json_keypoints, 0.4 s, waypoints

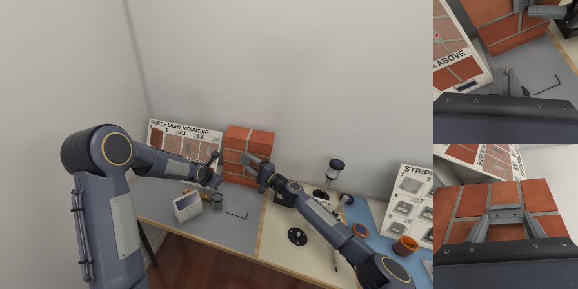R 696 100 183, 52 85 0, -1 1 100, 63. L 591 210 148, 65 -21 -73, -45 -88 -15, 8. Base. Camera 56 30 746, 76 27 -59, 33 -94 0
{"right": {"points": [633.9, -2.1, 183.3, 696.5, 100.2, 141.5, 695.9, 100.7, 224.8]}, "left": {"points": [512.1, 235.1, 235.3, 584.3, 198.0, 145.8, 596.9, 222.8, 150.1]}, "base": [0.0, 0.0, 0.000]}

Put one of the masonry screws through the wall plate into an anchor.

{"right": {"points": [634.6, -2.3, 183.2, 697.4, 99.9, 146.3, 697.1, 100.3, 219.7]}, "left": {"points": [497.1, 186.2, 223.6, 599.9, 155.9, 168.6, 607.3, 172.4, 177.1]}, "base": [0.2, 0.0, 0.000]}
